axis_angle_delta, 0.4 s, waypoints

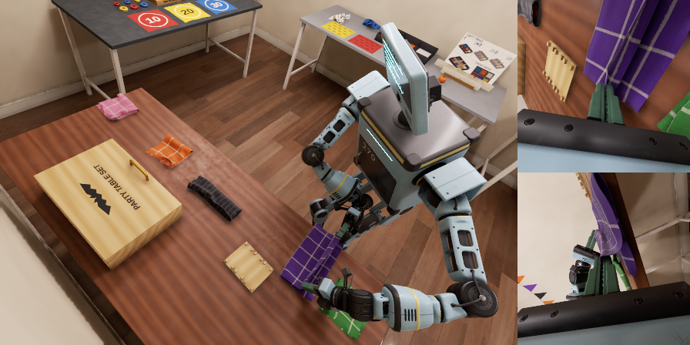R 308 194 33, 85 51 -11, -19 11 -98, 2. L 542 339 44, 35 -59 -73, -48 55 -68, 2. Base. Camera 974 504 1005, -35 -54 -76, -92 33 19

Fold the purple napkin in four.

right position: -0.7 1.0 -0.8; rotation: -0.86 -0.50 0.11 5.1; gripper: 0.3
left position: -0.5 1.1 -0.9; rotation: -0.76 -0.65 -0.02 1.2; gripper: 0.0
